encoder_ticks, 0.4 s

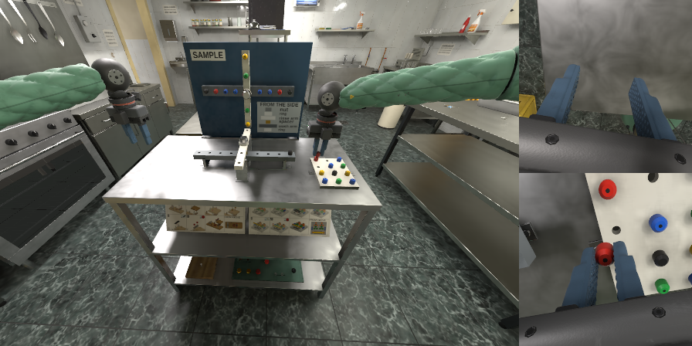R joints 123 45 -123 109 -71 75 -123, 744 -226 83, 0 0 -100, -3 -100 0, 17. L joints 107 67 -94 106 99 -98 -149, 724 442 143, 0 0 -100, -14 -99 0, 50. Torso joints 538. Camera 148 2 431, 80 1 -60, 1 -100 0
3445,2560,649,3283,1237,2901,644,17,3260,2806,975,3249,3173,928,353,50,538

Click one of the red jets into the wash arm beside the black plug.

3448,2474,683,3245,1282,2910,683,0,3261,2805,975,3248,3173,928,353,50,537
